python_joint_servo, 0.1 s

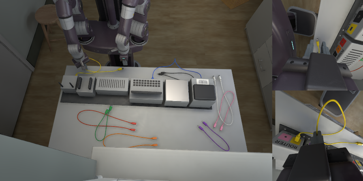R joints -4 -2 22 137 0 23 145, 281 -171 57, 1 0 -100, -63 78 0, 3. L joints -24 -10 17 141 0 33 116, 243 105 96, -1 0 -100, 100 3 -1, 28. Torso joints 616. Base. Camera 918 227 1139, -41 -4 -91, -4 100 -2
right.servo_j([-0.078, -0.042, 0.385, 2.390, 0.005, 0.399, 2.537])
right.gripper.move(0.003)
left.servo_j([-0.427, -0.168, 0.289, 2.453, 0.003, 0.574, 2.029])
left.gripper.move(0.028)
torso.move(0.616)
base.move(0.000, 0.000, 0.000)

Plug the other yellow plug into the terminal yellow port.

right.servo_j([-0.077, -0.041, 0.385, 2.389, 0.006, 0.399, 2.536])
right.gripper.move(0.000)
left.servo_j([-0.440, -0.149, 0.305, 2.448, 0.005, 0.545, 2.076])
left.gripper.move(0.024)
